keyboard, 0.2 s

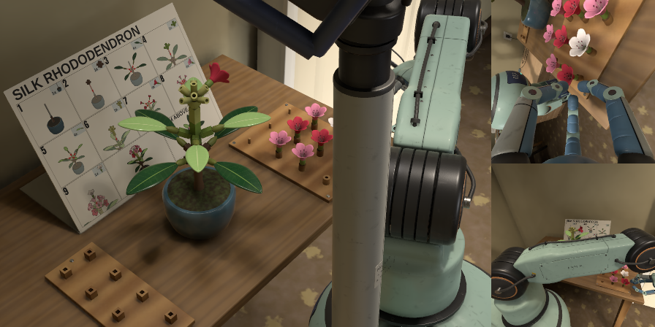R 282 944 1196, -62 60 -50, 47 80 38, 18, tips 0 -17 147, 15 8 146, -14 8 147. Base. Camera 1016, 0 66 75, 100 0 0

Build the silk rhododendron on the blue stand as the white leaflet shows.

> a7 f7 s6 i1 e1 j1
